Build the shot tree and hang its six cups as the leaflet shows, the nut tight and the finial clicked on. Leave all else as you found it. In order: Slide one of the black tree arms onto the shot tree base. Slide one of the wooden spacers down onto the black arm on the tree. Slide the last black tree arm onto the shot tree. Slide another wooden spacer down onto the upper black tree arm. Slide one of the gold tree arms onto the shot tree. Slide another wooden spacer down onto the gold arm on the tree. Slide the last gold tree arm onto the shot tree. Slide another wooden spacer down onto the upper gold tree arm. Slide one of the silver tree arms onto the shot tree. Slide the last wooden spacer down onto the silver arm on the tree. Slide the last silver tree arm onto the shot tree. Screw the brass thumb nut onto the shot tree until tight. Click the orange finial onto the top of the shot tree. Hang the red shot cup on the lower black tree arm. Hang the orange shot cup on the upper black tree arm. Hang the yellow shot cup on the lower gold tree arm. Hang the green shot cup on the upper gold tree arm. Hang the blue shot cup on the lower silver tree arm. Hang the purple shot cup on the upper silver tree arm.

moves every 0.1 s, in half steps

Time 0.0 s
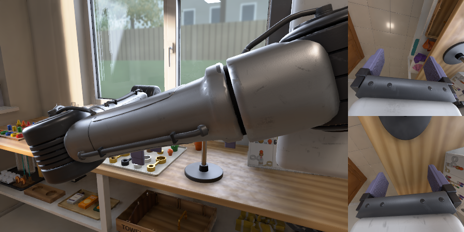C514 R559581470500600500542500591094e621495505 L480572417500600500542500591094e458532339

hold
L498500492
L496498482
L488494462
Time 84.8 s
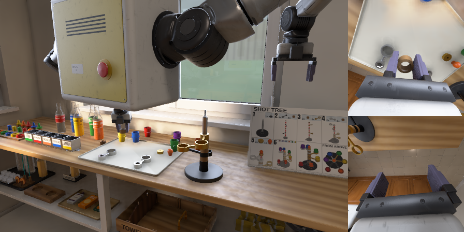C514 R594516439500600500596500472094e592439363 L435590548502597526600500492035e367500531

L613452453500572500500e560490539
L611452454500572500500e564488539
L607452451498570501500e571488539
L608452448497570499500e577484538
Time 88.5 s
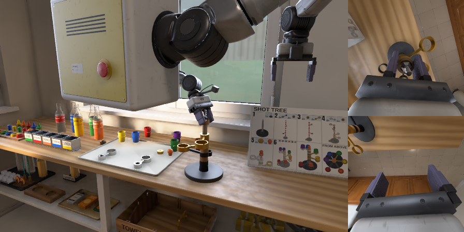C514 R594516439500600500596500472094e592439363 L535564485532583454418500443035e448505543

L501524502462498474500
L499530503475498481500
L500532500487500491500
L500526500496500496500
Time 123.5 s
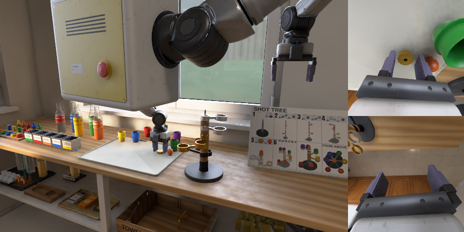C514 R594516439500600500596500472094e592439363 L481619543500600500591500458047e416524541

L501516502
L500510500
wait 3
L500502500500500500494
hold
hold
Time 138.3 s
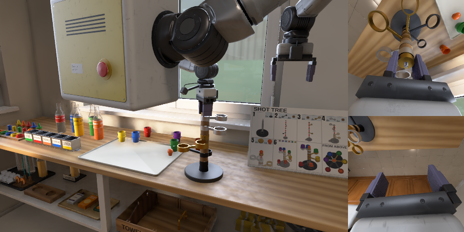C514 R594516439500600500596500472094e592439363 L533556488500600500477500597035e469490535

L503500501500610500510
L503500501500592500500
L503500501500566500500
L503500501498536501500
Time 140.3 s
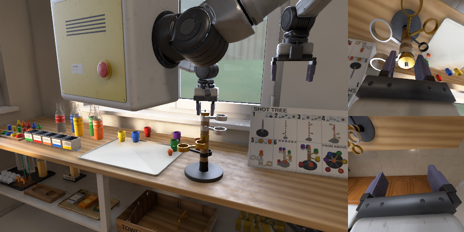C514 R594516439500600500596500472094e592439363 L533556488500600500402500518045e469491535

L500500500500388500500
L500500500500386500500e498504501
L500500500500386500500
L500500500500388500500
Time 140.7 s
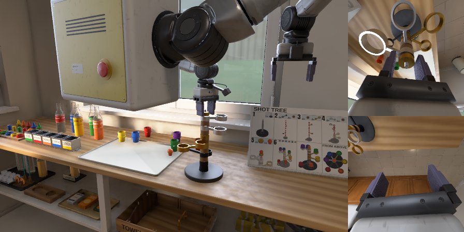C514 R594516439500600500596500472094e592439363 L533556488500600500415500448045e469492535

L500500500501388502500e500504500
L500500500501386502500
L501500502500386500500
L500500500500386500500
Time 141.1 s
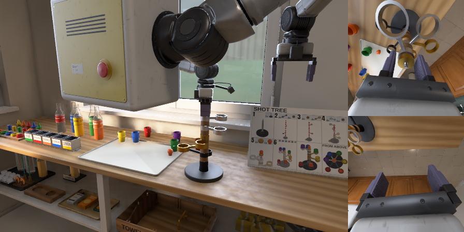C514 R594516439500600500596500472094e592439363 L533556488500600500491500400045e468494535

L498500501500386500500e496504502
L500500500500386500500
L500500500500386500500
L500500500500386500500
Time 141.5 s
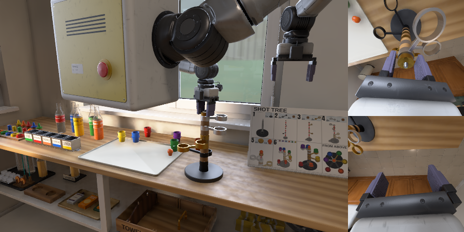C514 R594516439500600500596500472094e592439363 L533556488500600500568500426045e468496535

L500500500500388500500e496506502
L500500500500388500500
L500500500500386500500
L499500498500386500500
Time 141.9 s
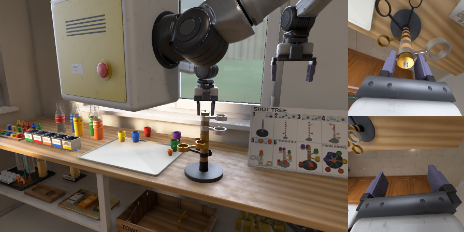C514 R594516439500600500596500472094e592439363 L533556488500600500599500490045e467499535

L500500500500390500473e501512497
L500500500500410500500
L500500500500434500500
L500500500498464501500
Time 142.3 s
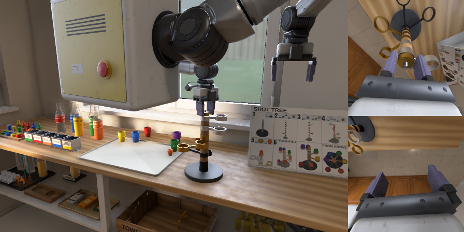C514 R594516439500600500596500472094e592439363 L533556488500600500583500556038e467501535

L500500500
hold
hold
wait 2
L501500502502524499500
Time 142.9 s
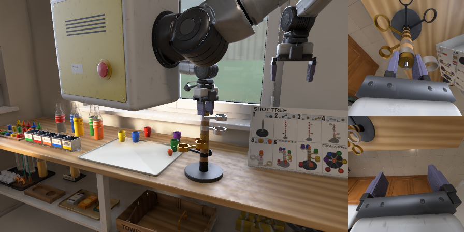C514 R594516439500600500596500472094e592439363 L533556488500600499582501558033e467502535

L501500502502550499500
L501500502502578499500e504484500
L503500501502600499500
L503500501502612499500
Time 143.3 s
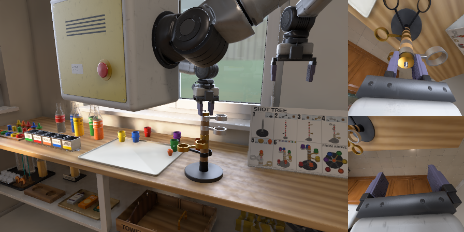C514 R594516439500600500596500472094e592439363 L533556488499600500600501508033e467499535

L503500501499614498500e501484502
L501500502499614498500
L501500502499614498500
L503500501499614498500
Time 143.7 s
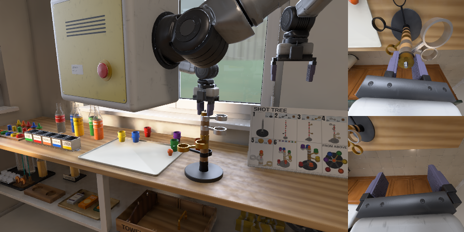C514 R594516439500600500596500472094e592439363 L533556488499600500573501432033e468497535

L503500501499614498500e502490499
L503500501499612498500
L503500501497614499500
L503500501497614499500e500492500
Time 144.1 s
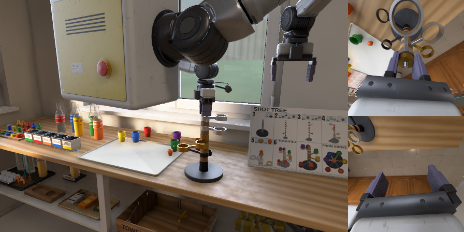C514 R594516439500600500596500472094e592438363 L533556488499600501500501400033e468495535

L502500499497614499500
L502500499497614499500
L502500499497614499500e501492502
Re496508497 L502500499497614499500
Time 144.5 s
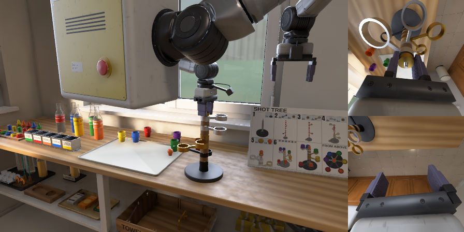C514 R594517439500600500596500472094e592439363 L533556488500600501426501433033e469493535

L502500499498614501500
L502500499498614501500
L502500499498614501500
L500500500498614501500
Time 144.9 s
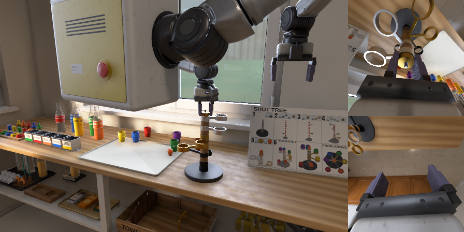C514 R594516439500600500596500472094e592439363 L533556488501600501400500510033e469491535

L500500500498614501500e502492499
L502500499498614501500
L502500499498612501500
L502500499498614501500e502494499
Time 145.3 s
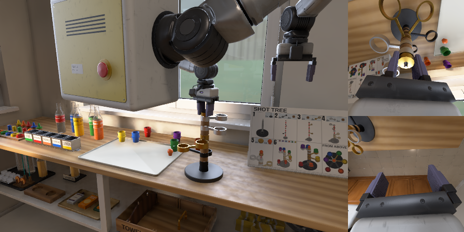C514 R594516439500600500596500472094e592439363 L533556488501600500440500580033e469490535

L500500500500614500500
L500500500500614500500
L500500500500610500512
L502500499500592500500e504494498
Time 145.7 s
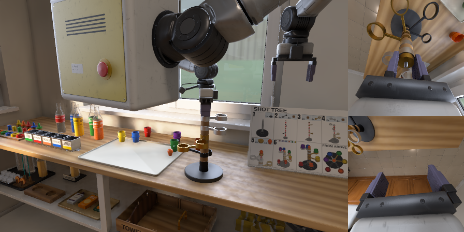C514 R594516439500600500596500472094e592439363 L533556488500600500517500598033e469489535

L502500499500566500500
L501500502500536500500
L500500500
hold
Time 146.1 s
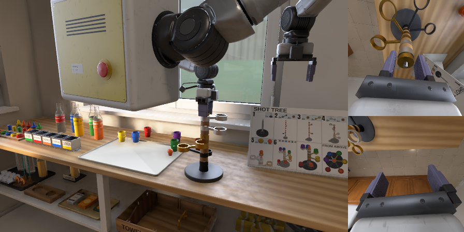C514 R594516439500600500596500472094e592439363 L533556488500600500547500588045e469489535

L500500500500500500500
hold
hold
hold
L500500500500476500500
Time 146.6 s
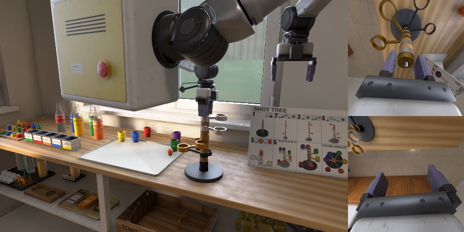C514 R594516439500600500596500472094e592439363 L533556488500600500546500589045e469489535

L500500500501450502500
L500500500501422502500
L502500499500400500500e502500499
L500500500500388500500
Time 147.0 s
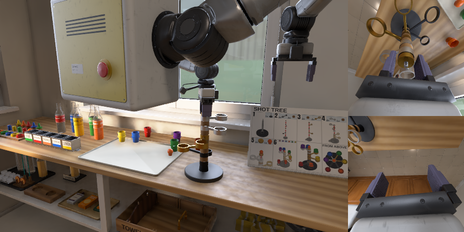C514 R594516439500600500596500472094e592439363 L533556488500600500486500599045e469489535

L500500500500386500500
L499500498500388500500
L499502498500386500500e500502500
L500500500500386500500
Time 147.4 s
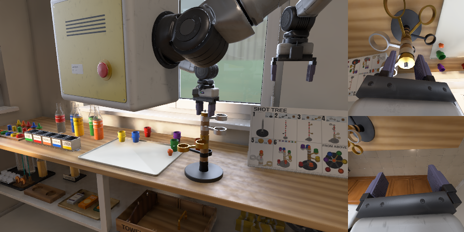C514 R594516439500600500596500472094e592439363 L533556488500600500417500556045e469491535

L501498502501386502500
L500500500501388502500
L500500500500388500500e498504501
L500500500500386500500
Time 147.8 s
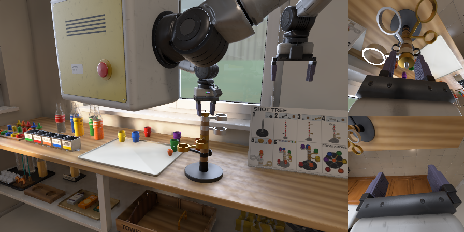C514 R594516439500600500596500472094e592439363 L533556488500600500403500477045e469492535

L500500500500386500500
L500502500500386500500
L498500501501386502500e498504501
L500500500501386502500
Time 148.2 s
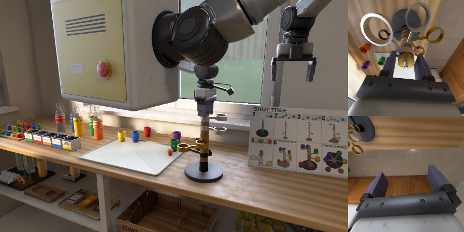C514 R594516439500600500596500472094e592439363 L533556488500600500443500418045e468494535

L500500500500388500500
L500500500500386500500e496506502
L500500500500386500500
L500500500500386500500
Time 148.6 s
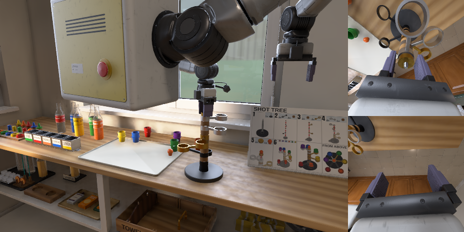C514 R594516439500600500596500472094e592439363 L533556488500600500532500405045e468495535

L500502500500388500500
L500500500500386500500e496506502
L500500500500386500500
L500500500501386502500
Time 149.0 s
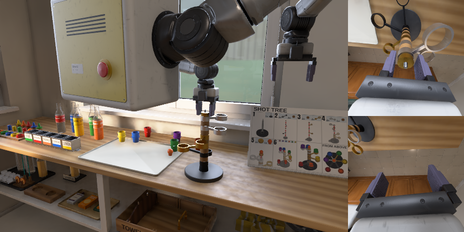C514 R594516439500600500596500472094e592439363 L533556488500600500591500460045e468497535

L500500500500388500500
L500500500500386500500e499512498
L500500500500390500473
L500500500500410500500
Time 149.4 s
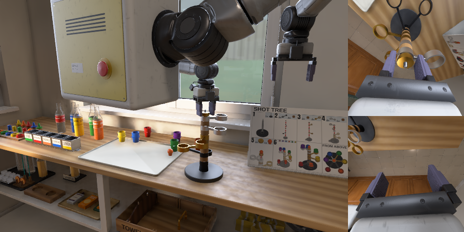C514 R594516439500600500596500472094e592438363 L533556488500600500595500530045e467500535

L499500498500436500500
L500500500500464500500
hold
hold
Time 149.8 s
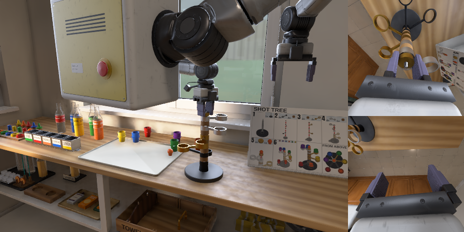C514 R594516439500600500596500472094e592438363 L533556488500600500582500557034e467502535

hold
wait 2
L501500502500524500500e503488501
L501500502500550500500
L501500502500578500500
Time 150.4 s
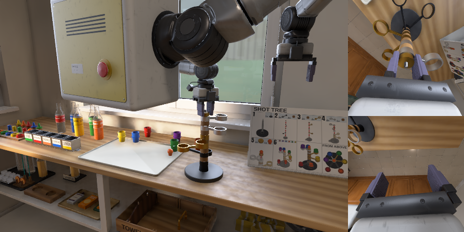C514 R594516439500600500596500472094e592439363 L533556488500600500590500543033e467500535

L501500502500602500500
L501500502500614500500
L501500502500614500500e501484502
L501500502499614498500
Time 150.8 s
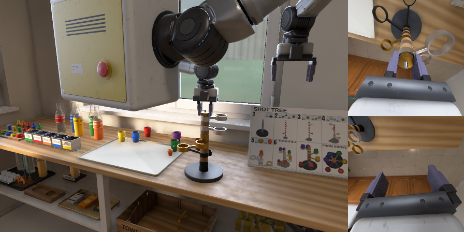C514 R594516439500600500596500472094e592439363 L533556488500600500595500468033e468498535

L503500501499616498500
L503500501499616498500e501484502
L503500501499616498500
L503500501497616499500
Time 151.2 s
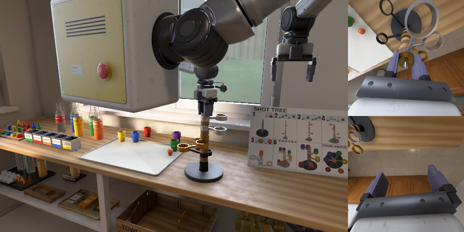C514 R594516439500600500596500472094e592439363 L533556488500600500531500405033e468495535

L503500501497614499500
L503500501497616499500e502490499
L503500501497616499500
L503500501498614501500
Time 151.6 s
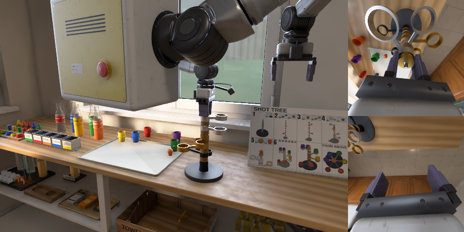C514 R594516439500600500596500472094e592439363 L533556488500600501450500413033e469493535

L502500499498614501500
L502500499498614501500e504492498
L502500499498614501500
L502500499498616501500
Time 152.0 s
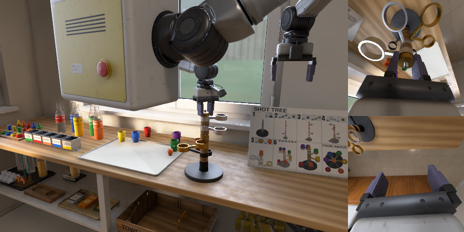C514 R594516439500600500596500472094e592439363 L533556488500600500403500478033e469492535

L502500499498616501500e504492498
L502500499498616501500
L502500499498614501500
L502500499500616500500e504490498
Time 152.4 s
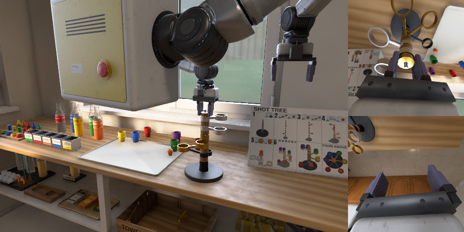C514 R594516439500600500596500472094e592439363 L533556488500600500418500557033e469491535

L502500499500614500500
L500500500500614500500
L500500500500614500500
L500500500500614500500e502494499
